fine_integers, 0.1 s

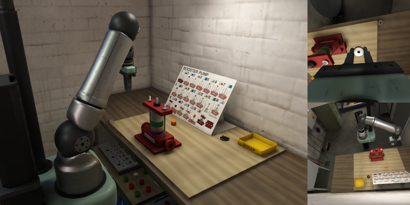R 401 382 230, 1 0 -100, 6 100 0, 28. Base. Camera -92 -689 597, 48 80 -35, 85 -52 -1
40141,38196,23019,954,31316,43,2752,0,0,0

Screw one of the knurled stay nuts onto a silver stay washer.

40886,34043,25575,-3518,31171,16,0,4,4,0
